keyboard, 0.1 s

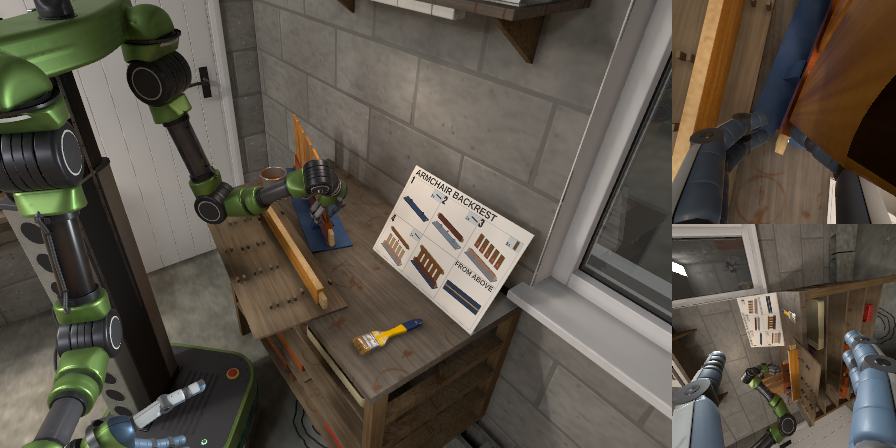R -245 683 398, 75 35 56, -32 93 -16, 126, tips 0 -75 146, 12 74 147, -12 74 147. L -31 787 1132, -19 93 33, 84 -2 54, 23, tips 0 15 142, 12 -25 147, -12 -25 147. Base. Camera 901, 0 59 81, 100 0 0

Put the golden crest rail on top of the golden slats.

L> f1 x17 thumb 0 2 1
